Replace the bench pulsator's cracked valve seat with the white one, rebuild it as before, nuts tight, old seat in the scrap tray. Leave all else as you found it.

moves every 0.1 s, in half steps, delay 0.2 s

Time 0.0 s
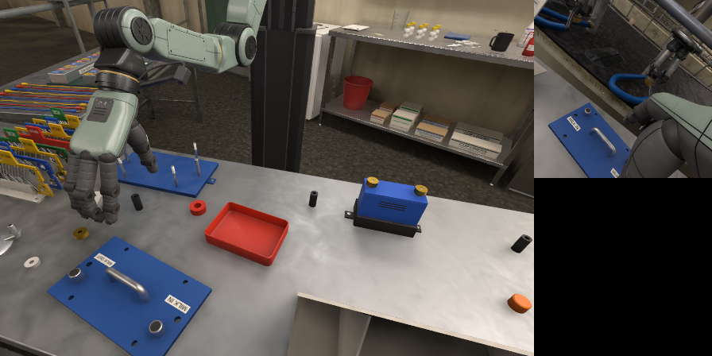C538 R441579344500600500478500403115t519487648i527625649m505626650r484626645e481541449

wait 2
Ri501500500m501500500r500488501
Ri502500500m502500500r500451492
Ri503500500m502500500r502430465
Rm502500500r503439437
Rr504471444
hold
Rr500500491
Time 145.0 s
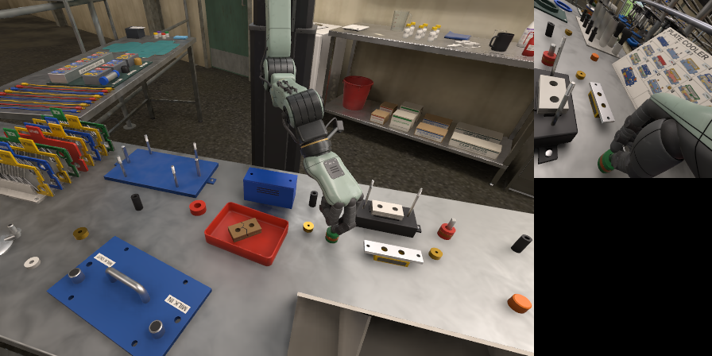C538 R542611357503600495549494413000t520546648i531561650m508568649r487549571e512566469

Rr499501499
hold
R500498500
R500492500
R500484500
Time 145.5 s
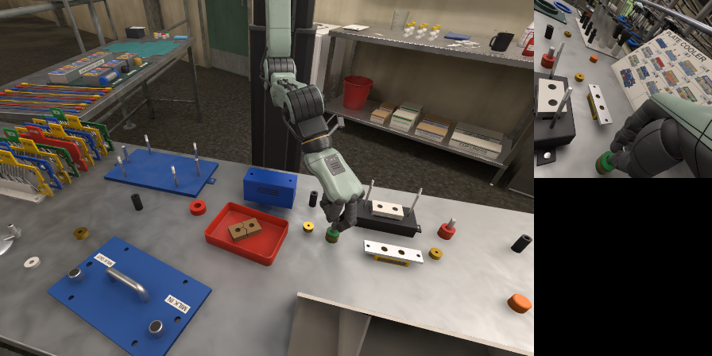C538 R542610357503600495549494413000t520546649i530561650m508568649r486550570e512566469

R500476500
R500470500
R503462500
R510454505
R534452516
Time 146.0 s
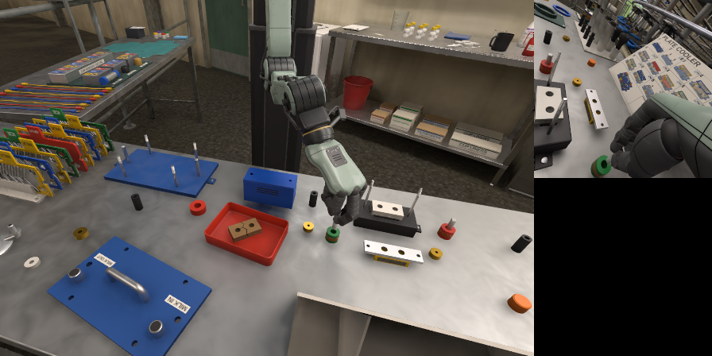C538 R542604357503600495549494413000t520546649i530561650m508568649r486550570e513566468

R560456528
R576462538
R583466540t500507498i500498499r500501499
R583472540
R578478536r500501498
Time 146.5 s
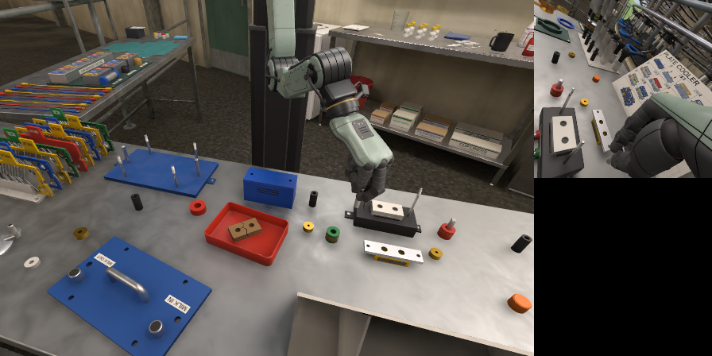C538 R559592365503600494549494413000t520546649i530561650m508568649r486551569e517566470

R560494528m500495498
R540512519
R519532510
R505544503t499504499i499499500m500496499r500500501
R500530500
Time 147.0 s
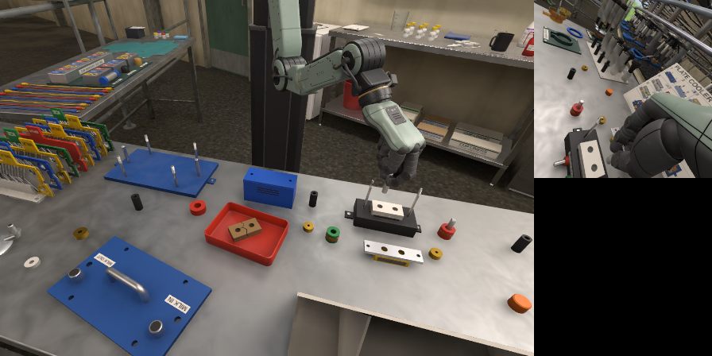C538 R573593372503600495549494413000t520546649i531561650m508568649r486552568e521567473

Rr501499502
Rt499505498
hold
R500502500r500500501
R501516502
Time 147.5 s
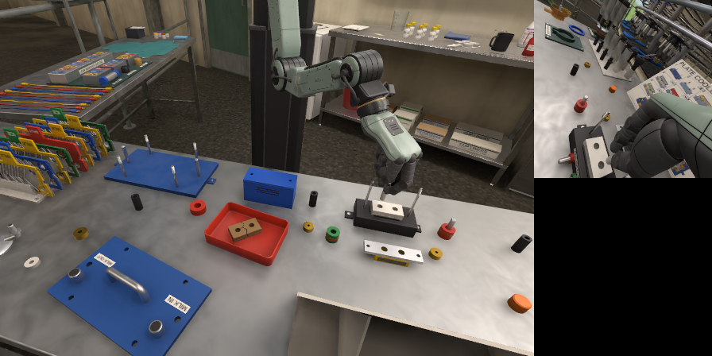C538 R573597372503600495549494413000t520546649i530561650m508568650r487551570e521567474

R504528502498498501500
R504526502
R501518502
R498512501
R499510498
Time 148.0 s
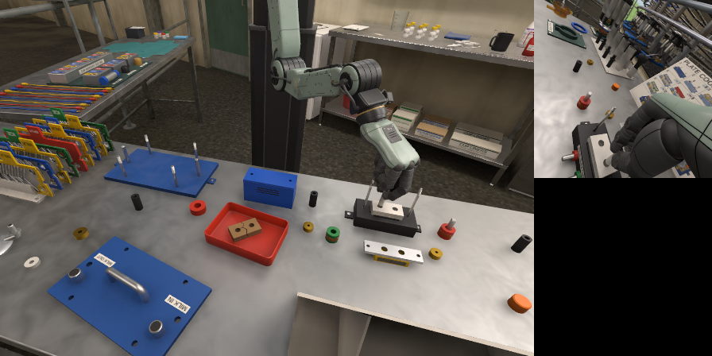C538 R574602372502600494550494413000t520545648i530561650m508568650r487551570e520568476

R500508500
R500508500
R500508500
R500508500
hold
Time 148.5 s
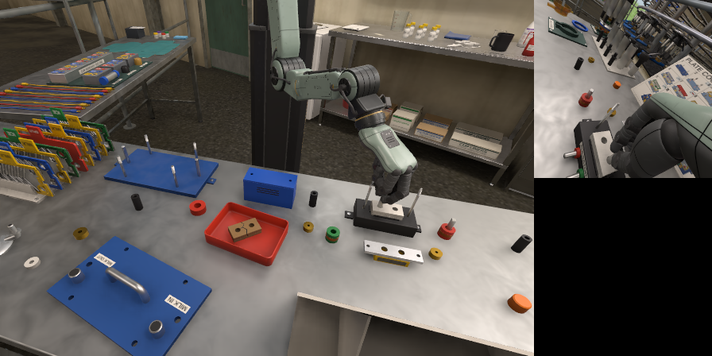C538 R573605372503600494550494413000t520545648i530561650m508568650r487551570e520568476

hold
Rt500503499i500500499m500497499
Rt500501500i500500499m500499500
Rt500499500i500501500m500501500
hold
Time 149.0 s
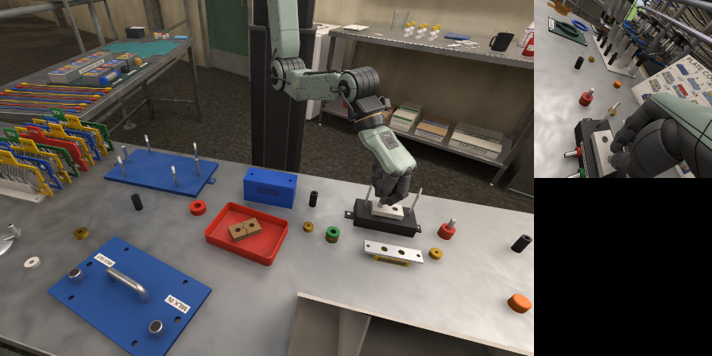C538 R573605372503600494550494413001t520545649i530562649m508569650r487551570e520568476

Rt500499500i500501501m500501500
Rt500499500i500502500m500501500
Rt500497500i500504500m500503500
Rt500493500i500510500m500507500r500499503
Rt500490500i500516500m500510500r500498506
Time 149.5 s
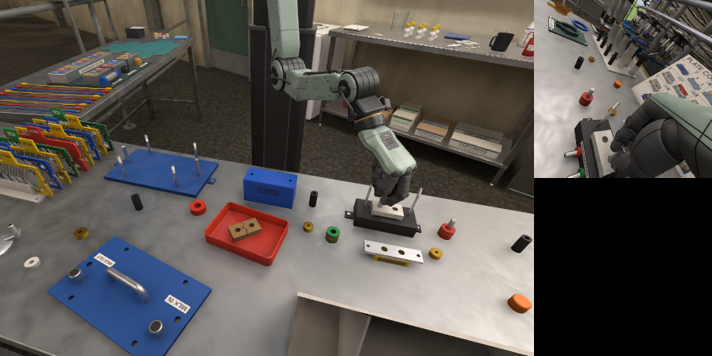C538 R573605372503600494550494413005t519543649i530564650m508571650r487551570e520568476

Rt500489500i500515500m500511500r500499506
Rt500489500i500513500m500510500r500499506
Rt500489500i500511500m500510500
Rt500489500i500510500m500510500
Rt500493500m500506500r500500501
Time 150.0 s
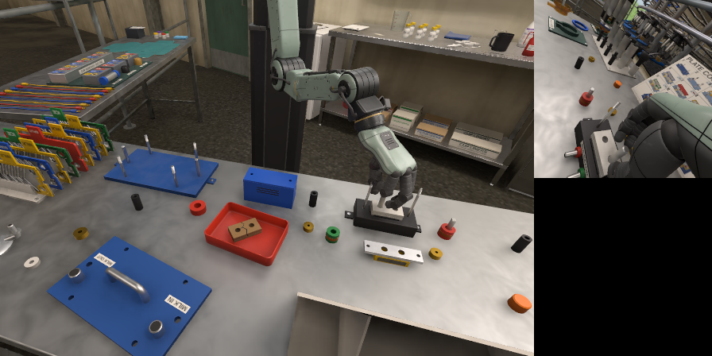C538 R573605372503600494550494413042t519526649i530586650m508588650r487549579e520568476

Rt500497500m500502500
Rm500499500
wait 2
R500496500
R500482500
R500464500
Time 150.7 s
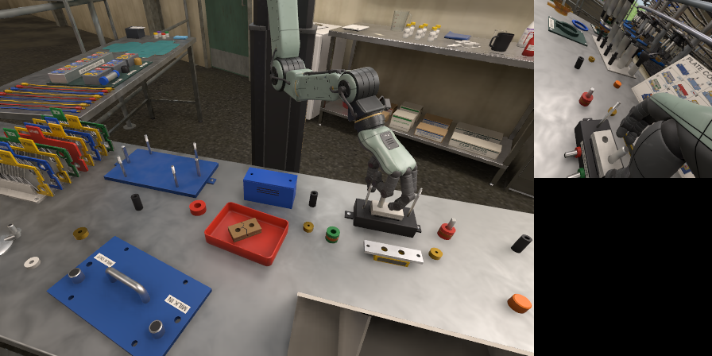C538 R573605372503600494550494413050t519521649i530591650m508591650r487549579e520568476

R500452500
R500448500
R496450498
R488456495
R469476485503500500500
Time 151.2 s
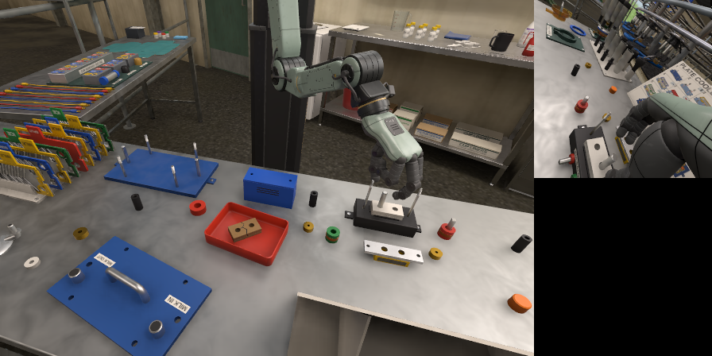C538 R573594372503600494550493413050t519521649i530591650m508591650r487549579e521567474

R451504476504500502500
R437530469504500502500
R428544464504502502500
R424550462504502502500
R425554464504500502500
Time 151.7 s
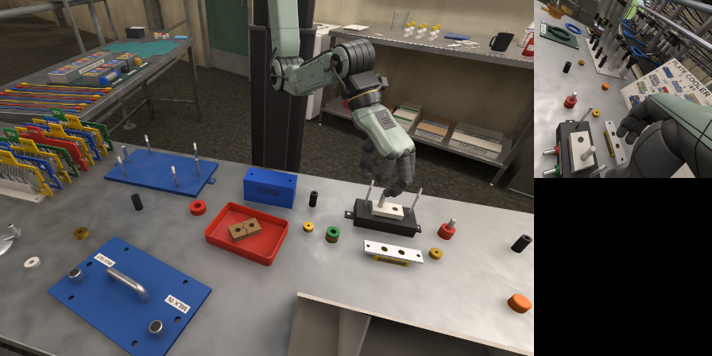C538 R561594366502600497550496413050t519521649i530591650m508591650r487549579e518566469

R430560467
R443562472501500502500
R465558483501500502500
R485548494
R497526500
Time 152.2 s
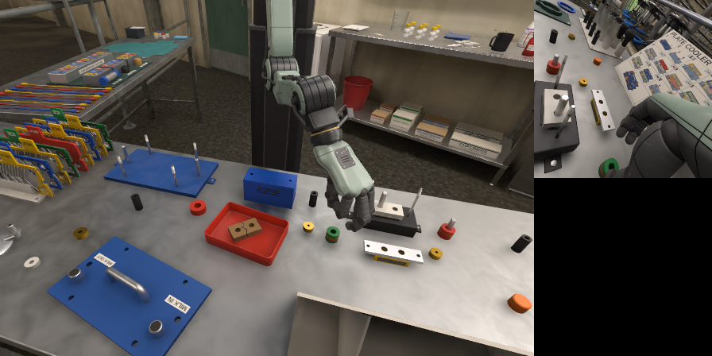C538 R543610357501600500550500413050t519521649i530591650m508591650r487549579e513565465

R500508500
hold
hold
R500512500t500504500i500497500m500496500
R500526500t500505500i500495500m500494500
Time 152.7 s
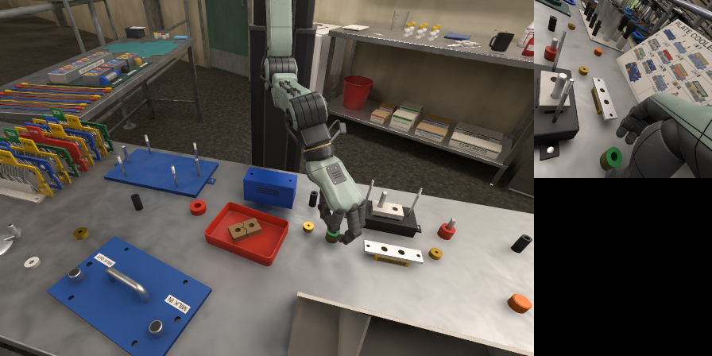C538 R542615356500600500550500413050t519521649i530591650m508591650r487549579e513565465

R499530498t500505500
R499526498t500505500i500495500m500494500
R500518500t500504500i500495500m500494500
R500512500t500504500i500495500m500494500
Rt500504500i500495500m500494500
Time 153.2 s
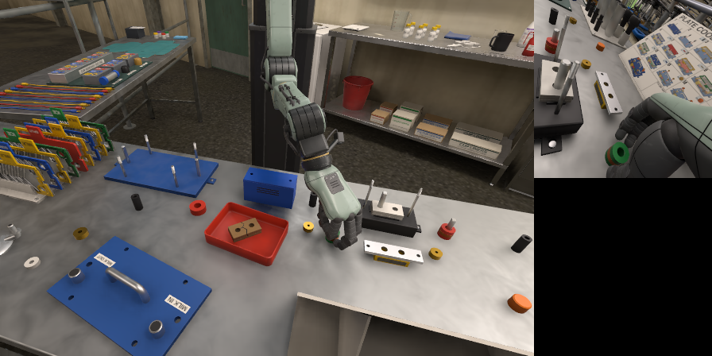C538 R542622356500600500550500413036t519528649i530584650m508582650r487549579e513565465

Rt500504500i500495500m500494500
Rt500505500i500495500m500494500
Rt500505500i500495500m500494500
Rt500500499i500495500m500499499
Rt500503499i500499500m500497499
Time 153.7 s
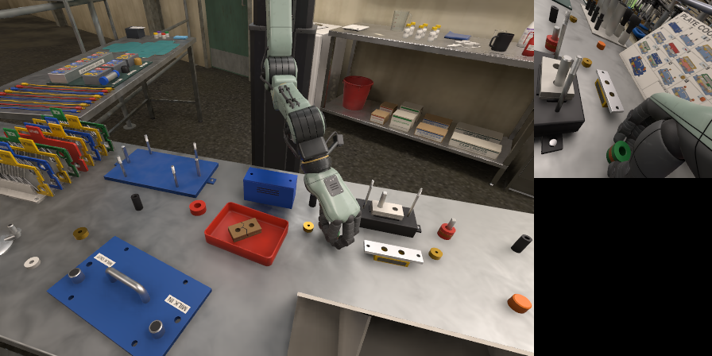C538 R542622356500600500550500413024t520532649i531577650m508575651r487549579e513565465

Rt500508498i500498499m500496498r500500498
Ri500499499r500500496
R500494500t501507499m500497499
R500486500r500500496
R500476500
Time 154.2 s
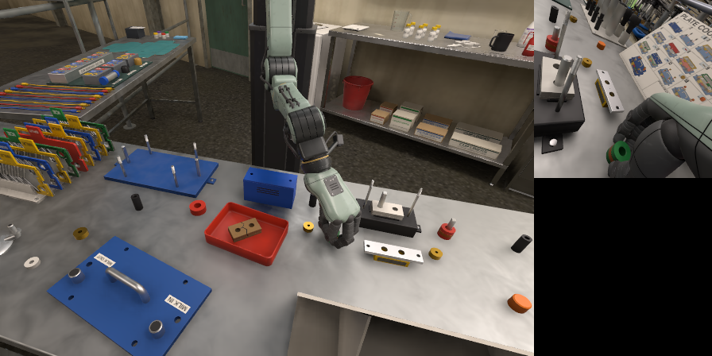C538 R542621356500600500550500413023t520533649i531576650m509574650r487549576e513565465

R500474500r500501497
R500482500t500506499
Ri499497499r500501498
Rt500507498m499496498r500501498
Rr500501498
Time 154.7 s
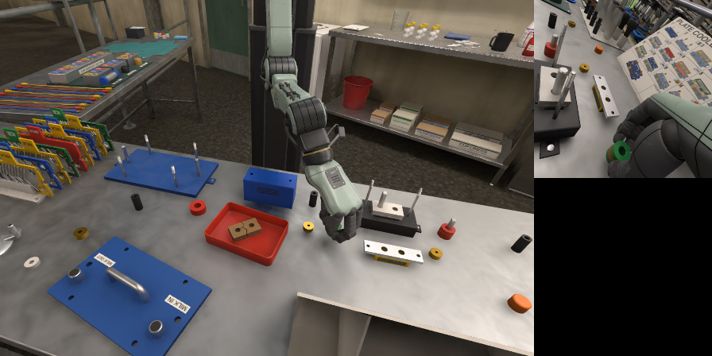C538 R542617356500600500549500413023t520533649i531576650m509574650r487550572e513565465

R500498500r500501498
R500492500
R500484500
R500474500
R501466502
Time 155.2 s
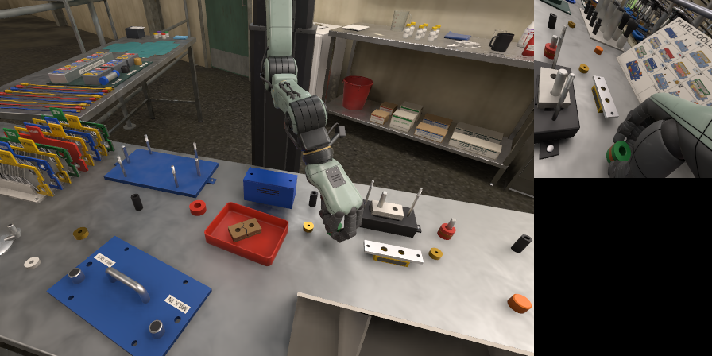C538 R542616356500600500550500413023t520533648i531576650m508574650r487551570e513565465

R505456503
R514446507
R537438516
R559436526
R572436533
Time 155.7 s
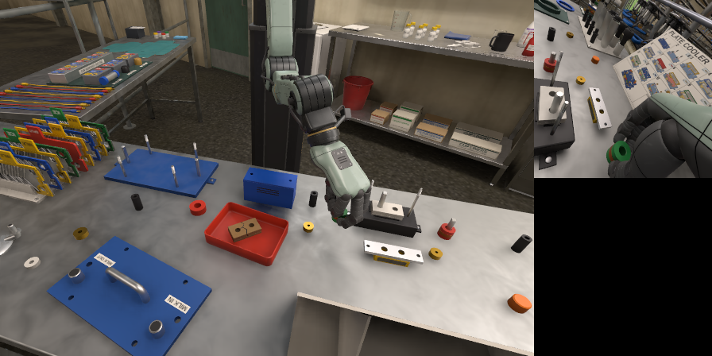C538 R548601359500600500549500413023t520533648i531576650m508574650r487551570e514565465

R579440535
R581446537500500500500
R578456536
R563484528
R544512518500500500500
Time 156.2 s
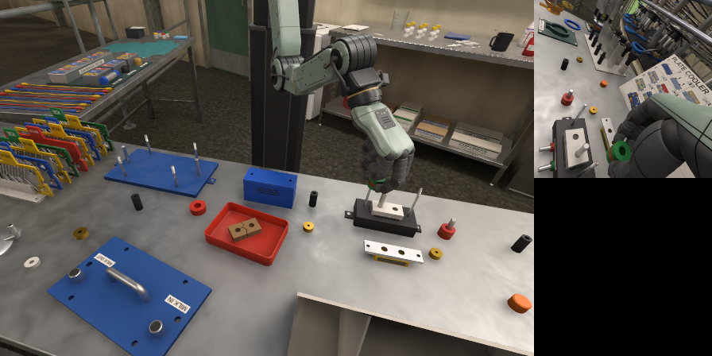C538 R567587368500600499549499413023t520533648i531576650m508574650r487551570e522565467

R522536510
R505546503
R500532500
hold
R498500501
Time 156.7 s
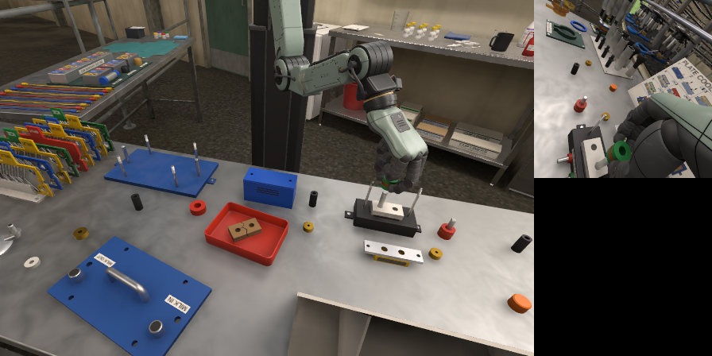C538 R573595370500600499549499413023t520533648i531576650m508574650r487551570e523566470

hold
hold
hold
R500508500499500498500
R500514503
R500518503499500498500
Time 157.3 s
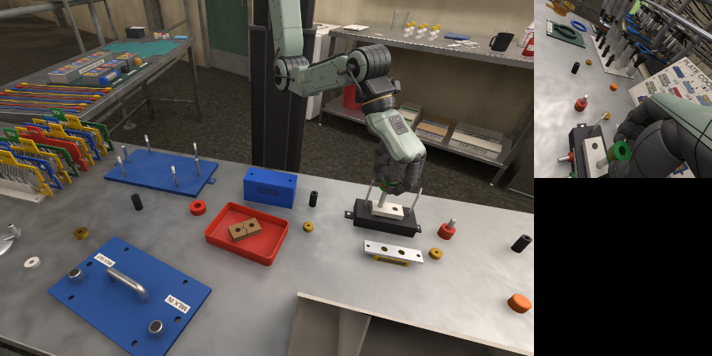C538 R573596371500600499549499413023t520533648i531576650m508574650r487551570e522566471

R500516500
R499518498
R500518500
R498520501
R500522500
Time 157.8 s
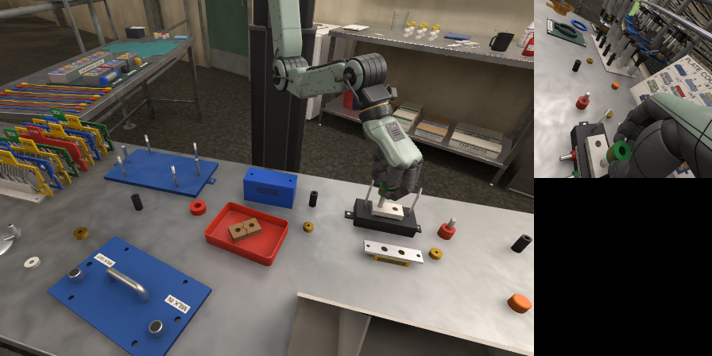C538 R573600371501600498549498413023t520533648i531576650m508574650r487551570e522567472

R500528500
R500532500
R500528500
R500520500
R498510501
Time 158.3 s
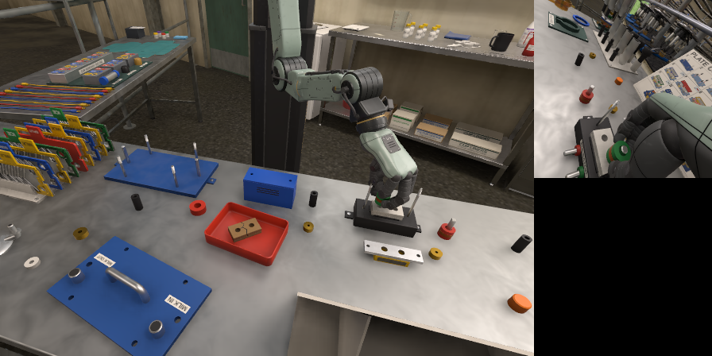C538 R573608371501600499549498413023t520533648i531576650m508574650r487551570e521567474

hold
hold
Rt499507499i499496499m501497499
Rt499505499i500497499m500498499
Rt500502500i500499500m500499500
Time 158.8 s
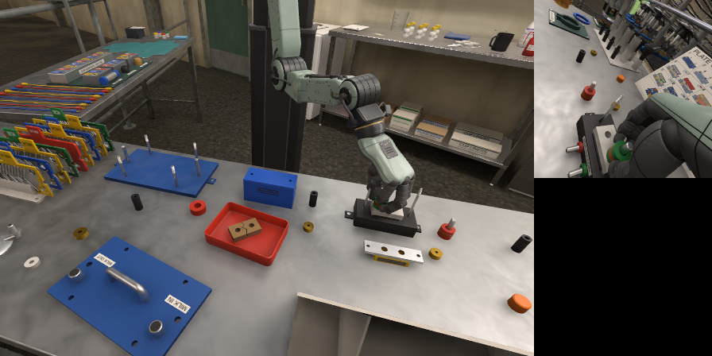C538 R573609371501600498549498413023t520533648i531576650m508574650r487551570e521567474

Rt501500500i500501500m499500500
Rt501499500
Ri500501500m500501500
Rt500499500i500501500
Rt500497500i500504500m500504500
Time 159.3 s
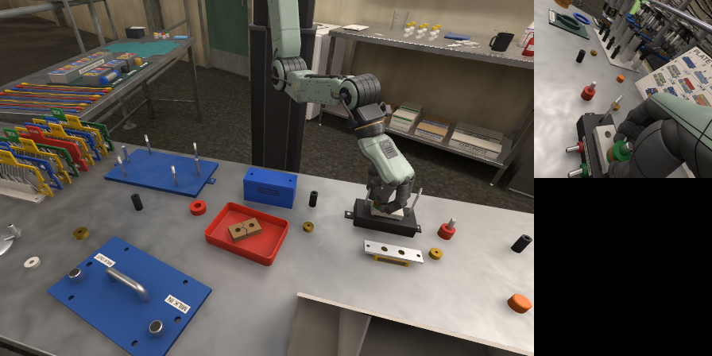C538 R573610371501600498549498413026t520532649i531577650m508575650r487551570e521567474

Rt500492500i500507500m500509500r500499503
Ri500508500m500511500r500498506
Rt500496500r500499507
Rt500501500r500499506
Rt500501500r500499504
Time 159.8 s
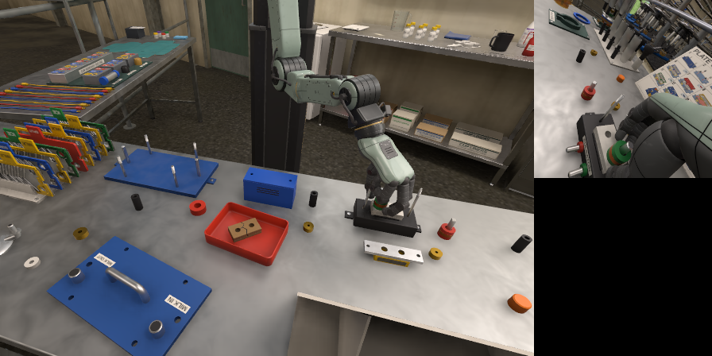C538 R573610371501600498549498413042t519524649i531586650m508586650r487549575e521567474

Rr500499503
hold
R500496500
R500478500
R502458499
R503444500
